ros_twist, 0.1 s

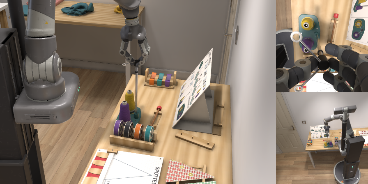R 401 292 332, 11 -2 -99, 98 -19 11, 17, tips 0 -20 175, 30 14 176, 0 21 179, -30 14 176. Base. Camera 416 -1146 1010, 0 86 -51, 100 1 1

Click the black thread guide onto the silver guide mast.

twist: {linear: {x: 0.000, y: 0.000, z: 0.000}, angular: {x: 0.00, y: 0.00, z: 0.00}}
gripper: {position: 0.002}
thumb: {thumb_x: 0.000, thumb_y: 0.000, thumb_z: 0.000}
index: {index_x: 0.000, index_y: 0.000, index_z: 0.000}
middle: {middle_x: 0.000, middle_y: 0.000, middle_z: 0.000}
ring: {ring_x: 0.000, ring_y: 0.000, ring_z: 0.000}
cmd_vel: {linear: {x: 0.000, y: 0.000}, angular: {z: 0.00}}
